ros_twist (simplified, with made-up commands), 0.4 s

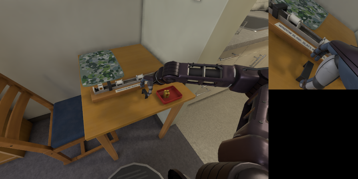R 476 -177 802, -3 16 -99, 99 16 0, 56, tips 13 5 104, 20 74 106, 5 74 106, -9 34 55, -18 33 50. Base. Head -15 47. Camera 128 -23 1209, 66 -17 -73, -26 -97 0

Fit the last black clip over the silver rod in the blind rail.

twist: {linear: {x: 0.000, y: 0.002, z: -0.038}, angular: {x: 0.00, y: 0.00, z: 0.00}}
gripper: {position: 0.042}
thumb: {thumb_x: -0.001, thumb_y: 0.017, thumb_z: 0.000}
index: {index_x: 0.000, index_y: -0.014, index_z: 0.000}
middle: {middle_x: 0.000, middle_y: -0.017, middle_z: 0.000}
ring: {ring_x: 0.000, ring_y: 0.000, ring_z: 0.000}
little: {little_x: 0.000, little_y: 0.000, little_z: 0.000}
cmd_vel: {linear: {x: 0.000, y: 0.000}, angular: {z: 0.000}}
head: {pan: 0.00, tilt: 0.00}
